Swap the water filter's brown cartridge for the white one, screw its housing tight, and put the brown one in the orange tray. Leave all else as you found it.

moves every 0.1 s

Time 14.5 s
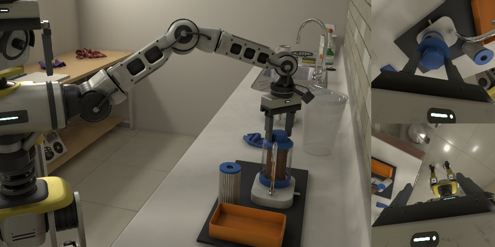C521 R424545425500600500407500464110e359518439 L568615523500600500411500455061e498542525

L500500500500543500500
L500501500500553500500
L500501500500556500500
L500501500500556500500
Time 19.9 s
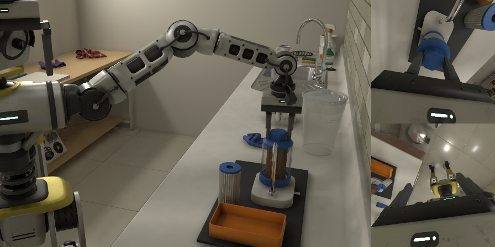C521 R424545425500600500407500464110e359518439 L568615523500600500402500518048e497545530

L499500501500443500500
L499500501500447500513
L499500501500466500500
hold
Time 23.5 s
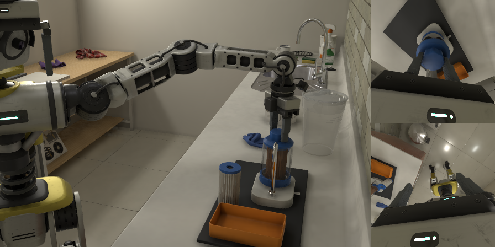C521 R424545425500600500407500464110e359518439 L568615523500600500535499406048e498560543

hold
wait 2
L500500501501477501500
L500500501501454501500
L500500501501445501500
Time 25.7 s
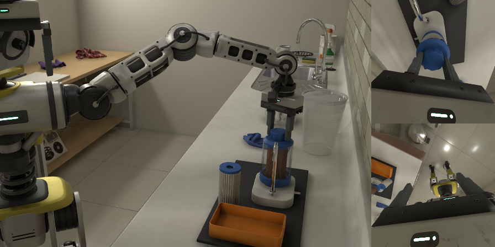C521 R424545425500600500407500464110e359518439 L568615523500600500429500570048e498547534

L499500501499445500500
L499500501500445500500
L499500501500444500500
L499500501500444500500
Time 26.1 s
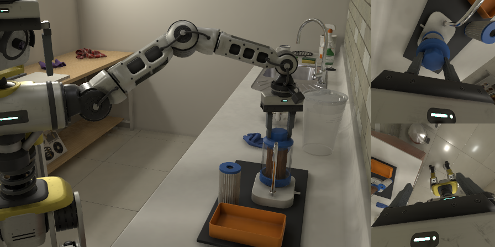C521 R424545425500600500407500464110e359518439 L568614523500600499401500486048e497544529

L499500501500448500513
L499500501501467500500
hold
hold
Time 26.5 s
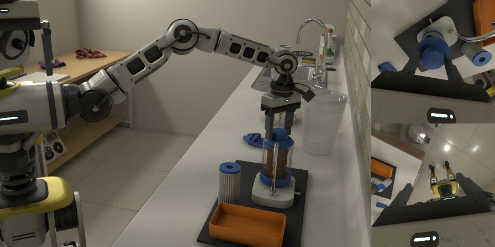C521 R424545425501600500407500464110e359518439 L568614523500600500414500449061e497543526

L500500500500504500500
L501500500500523500500
L501501499500543500500
L501501500500553500500
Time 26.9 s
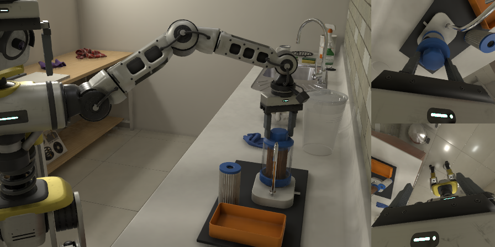C521 R424545425501600500407500464110e359518439 L568614523500600500401500488061e498544528

L500500500500555500500
L500500500500555500500
L500500500500555500500
L500500500500555500500
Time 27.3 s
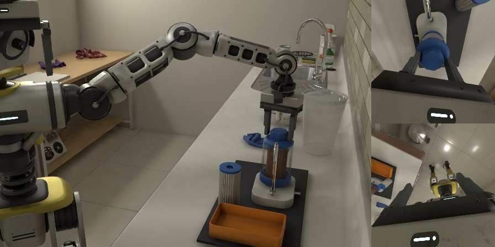C521 R424545425501600500407500464110e359518439 L568614523500600500423500564061e497547533

L500500500500555500500
L499500500500556500500
L500500500500556500500
L500500500500555500500
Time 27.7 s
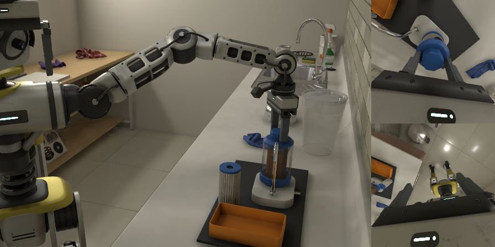C521 R424545425501600500407500464110e359518439 L568614523500600500494500600061e498550537

L500500500500555500500
L500501500500555500500
L500500500500555500500
L500500500500555500500
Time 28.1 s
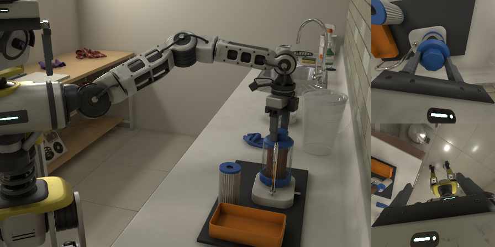C521 R424545425501600500407500464110e359518439 L568614523500600500568500573061e498553539

L500500500500555500500
L500500500500556500500
L500500500500556500500
L500500500500555500500
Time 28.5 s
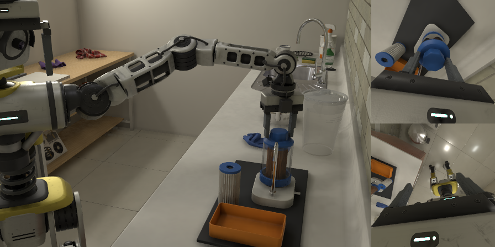C521 R424545425501600500407500464110e359518439 L568614523500600500600500501061e498556541

L500500499500555500500
L500500500500555500500
L500500500500555500500
L500500500500555500500
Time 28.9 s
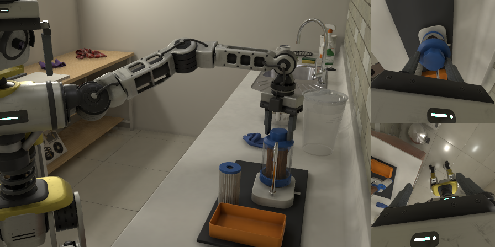C521 R424545425501600500407500464110e359518439 L568614523500600500570500428061e498558543

L500501500500552500500
L500501500500533500500
L500500500500512500500
L500499500500502500500
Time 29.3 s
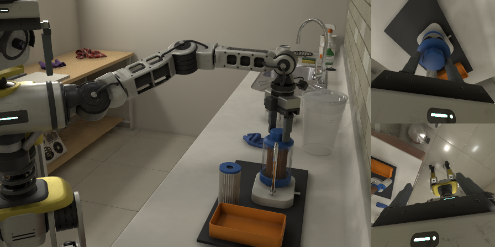C521 R424545425500600500407500464110e359518439 L568614523500600500536500407061e498560543

L500500500500500500476
hold
hold
hold
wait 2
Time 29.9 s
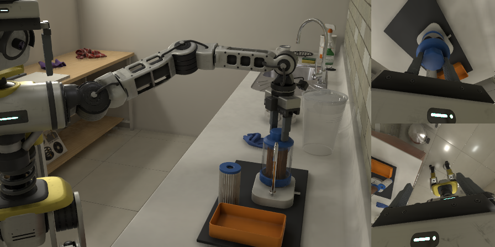C521 R424545425500600500407500464110e359518439 L568615523500600500536500407048e499560543

L500500501500477500500
L500499501500455500500
L500499501500446500500
L500499501500445500500
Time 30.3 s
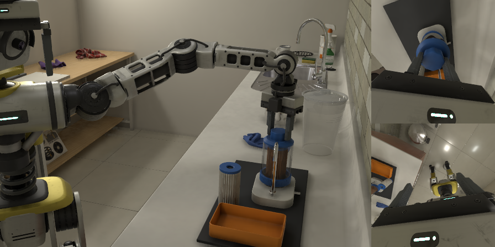C521 R424545425500600500407500464110e359518439 L568614523500600500570500429048e498558542

L500499501500444500500
L500499501500444500500
L500499501500444501500e501497497
L500499502500444501500
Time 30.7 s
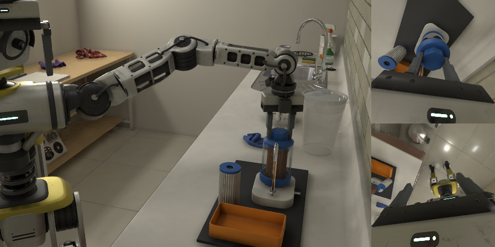C521 R424545425500600500407500464110e359518439 L568614523500600500599500511048e498556541

L500499502500444500500
L500499502500445501500
L500499502500445501500
L500499502500445501500
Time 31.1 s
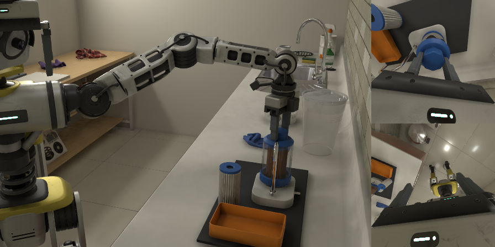C521 R424545425500600500407500464110e359518439 L568614523500600500561500579048e498554539

L500499502500444500500
L499499502500444500500
L499499502500444500500
L499499502499445500500
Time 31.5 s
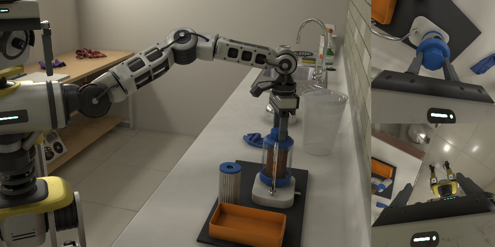C521 R424545425500600500407500464110e359518439 L568614523500600500485500599048e498550537

L499499502499445500500
L499500501500445500500
L499500501500444500500
L499500501499444500500
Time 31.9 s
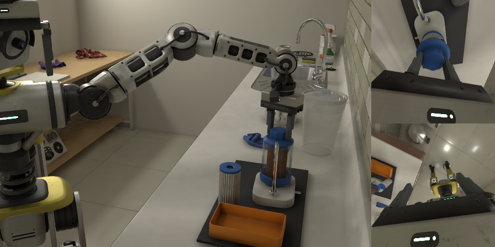C521 R424545425500600500407500464110e359518439 L568614523500600500418500558048e497547533

L499499501499445500500
L499499500500445500500
L499499500500444500500
L499498500500448500500
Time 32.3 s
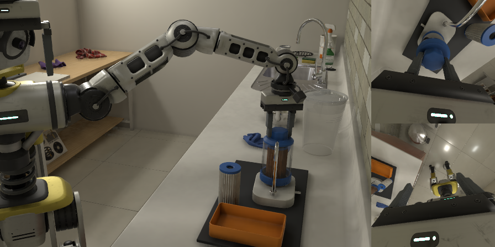C521 R424545425500600500407500464110e359518439 L568614523500600500402500481048e497544529

L499497500500467500500
L499496500
hold
L500498500
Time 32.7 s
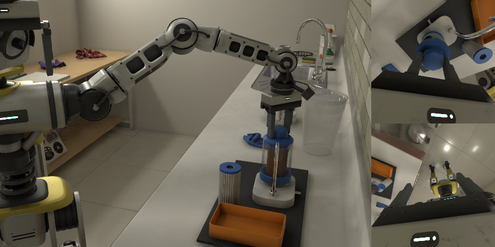C521 R424545425500600500407500464110e359518439 L568613523501600500411500454048e497542527

hold
hold
L499486500
L500471500
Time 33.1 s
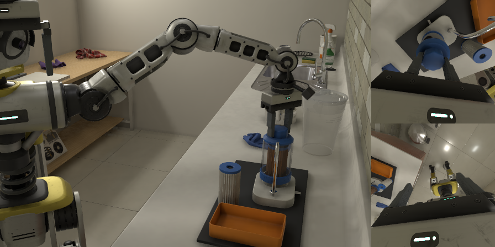C521 R424545425500600500407500464110e359518439 L568611523500600500411500454048e497542527

L500456500500499500500
L500450500
L500448501
L500453504
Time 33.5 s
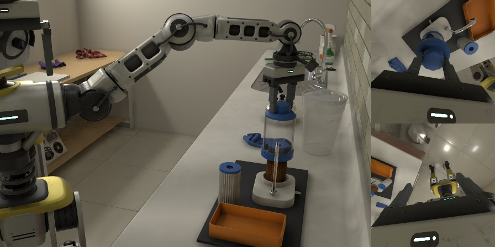C521 R424545425500600500407500464110e359518439 L568591524500600500412500453048e496539524

L502465513500500499500
L503478523
L501491537501500498500
L497499546
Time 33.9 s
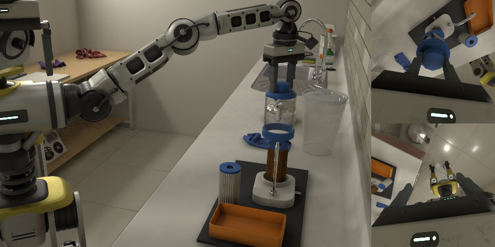C521 R424545425500600500407500464110e358518439 L569581533502600500412501453048e498542525

L490504548
L485507543500500502500
L483516533
L484527524
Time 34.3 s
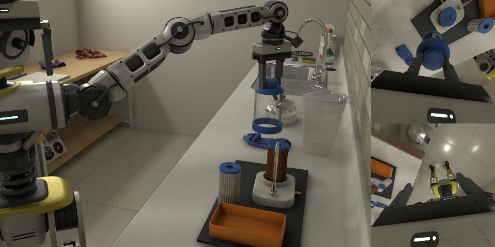C521 R424545425501600500407500464110e359518439 L564583550501600500412501453048e493542536

L488539514
L493547508
L497552503
L499552500
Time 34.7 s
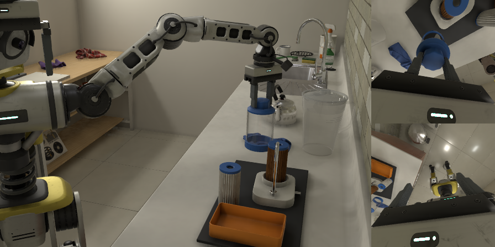C521 R424545425501600500407500464110e359518439 L560601555501600500412501453048e489542543

L500547499
L500539500
L500527500
L499516500
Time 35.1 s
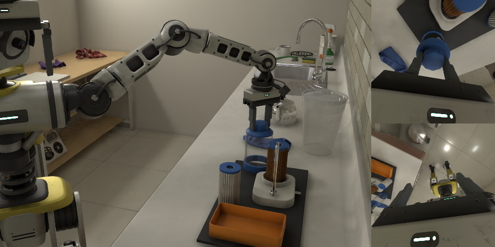C521 R424545425500600500407500464110e359518439 L560621555500600500412500453048e491547545

L499506500
L499502500
hold
hold
L500501500500500501537
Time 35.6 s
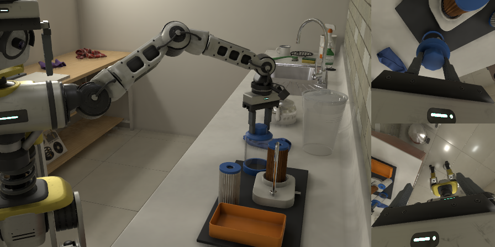C521 R424545425500600500407500464110e359518439 L560623555501600500412501453048e491547545

hold
hold
hold
L500495499
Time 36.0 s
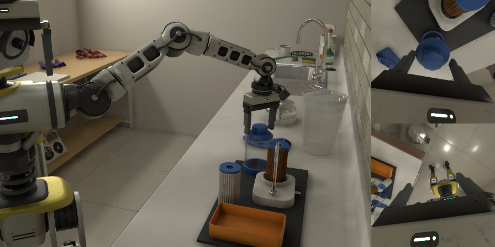C521 R424545425501600500407500464110e359518439 L560623555500600500412500453085e491548545

L501487499
L503482492e496496499
L505484480e500495495
L508489467
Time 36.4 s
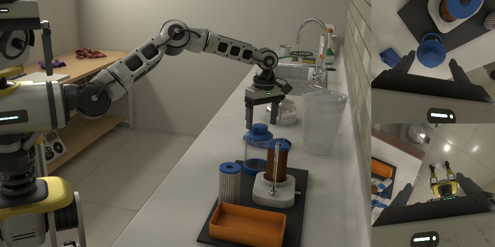C521 R424545425501600500407500464110e359518439 L561617551500600500412500453085e491546544

L511494457
L512497452
L513499452
L511501459
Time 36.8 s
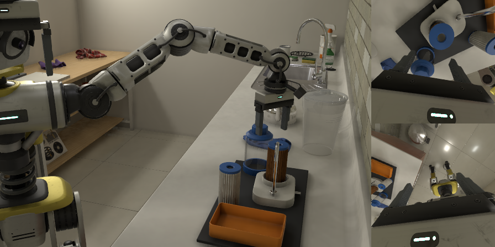C521 R424545425500600500407500464110e358518439 L566615532500600501412500453085e496545535

L508504471
L504504483
L502502493
L501500498
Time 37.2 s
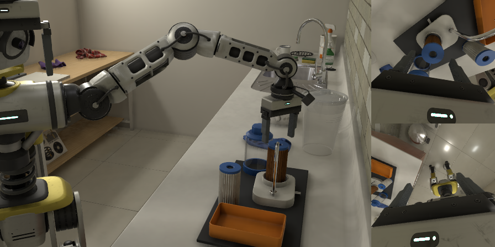C521 R424545425500600500407500464110e358518439 L568617523499600500412500453085e498546531

hold
hold
L500512500
L500523500
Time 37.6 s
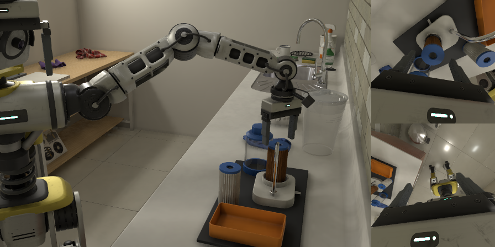C521 R424545425501600500407500464110e358518439 L568620523500600500412500453085e498547532

L500527500
L500522500
L500512500500500499500
L500504500
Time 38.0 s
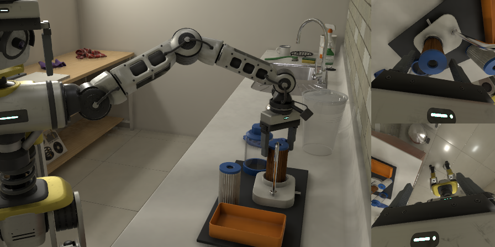C521 R424545425500600500407500464110e358518439 L568627523500600500412500453085e500550532

L500500500
L499500500500500500462
L500500500
hold
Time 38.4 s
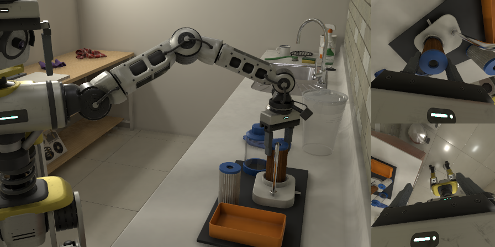C521 R424545425500600500407500464110e358518439 L568627523501600500412501453059e500550532

hold
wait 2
L500487500
L500473500
L498457499500501500500
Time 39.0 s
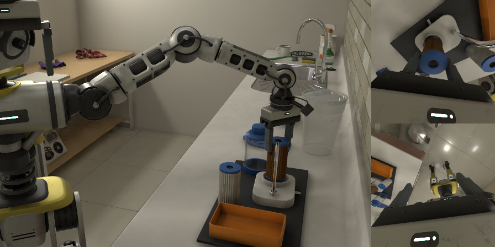C521 R424545425500600500407500464110e359518439 L568622523500600500412500453060e499548532

L495450498
L487452495500502500500
L478460490500504500500
L466474484500506500500
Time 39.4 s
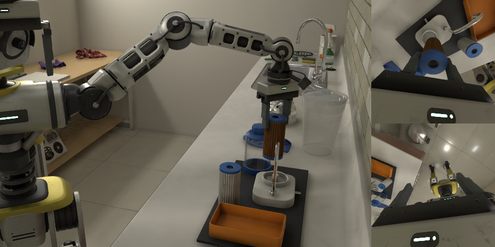C521 R424545425500600500407500464110e359518439 L563603521500600500410500456060e492538532

L459486477500507500500e469473509
L460495467500508501500e476483510
L467497458499509501500e487494511
L476498451499510501500e500505509
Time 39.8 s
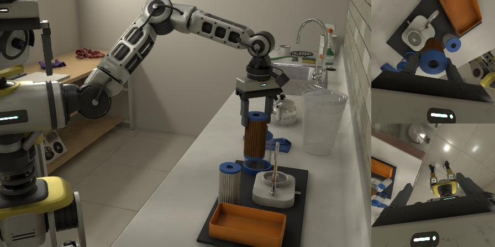C521 R424545425500600500407500464110e359518439 L547599508500600500406500467060e482530535

L482497447499510500500e509508501
L485498445500510500500e511504488
L486500446500509500500
L488509450500509500500
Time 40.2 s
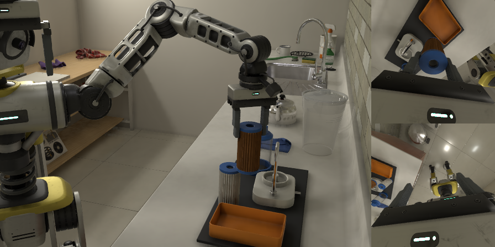C521 R424545425500600500407500464110e359518439 L540599485500600501402501481060e486531531

L490520456499508500500
L493535469499505500500
L496544481499503500500
L498540492
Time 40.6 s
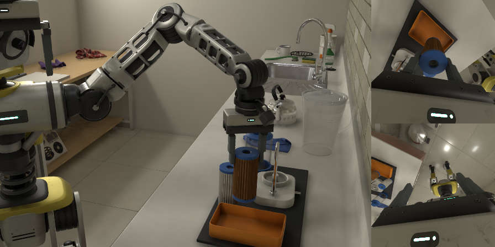C521 R424545425500600500407500464110e359518439 L537612471501600500401501489060e492534523

L500528498
L500515500
hold
L500501500
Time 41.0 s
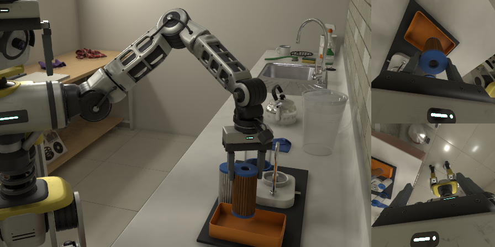C521 R424545425500600500407500464110e359518439 L537620470500600500401500490060e494536522

hold
hold
hold
L500510500
L500520500
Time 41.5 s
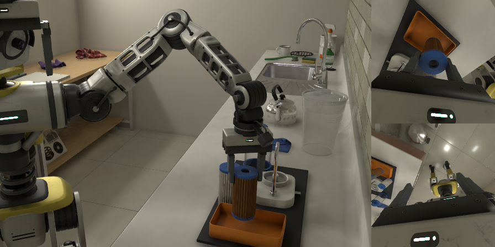C521 R424545425501600500407500464110e359518439 L537623470500600500401500490060e495537521

L500526501
L500524500
L499519500
L500512500
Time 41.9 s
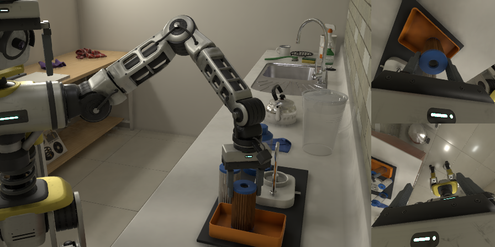C521 R424545425500600500407500464110e359518439 L537633470500600500401500490060e498541519

L500505500
L500502500500500501526
hold
L500501500
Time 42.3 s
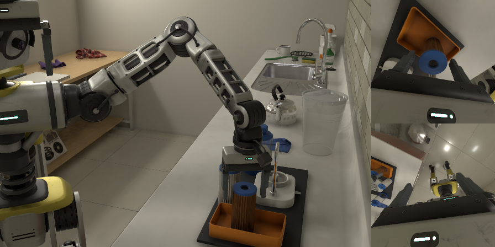C521 R424545425501600500407500464110e359518439 L537634470500600500401500490086e499542519

hold
hold
hold
L500492501
L499483503
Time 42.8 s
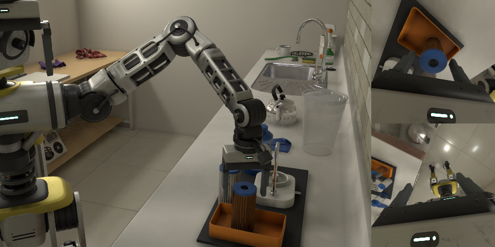C521 R424545425500600500407500464110e359518439 L537633470500600500401500490086e498541519

L497481513
L495484524
L493487536
L492489543
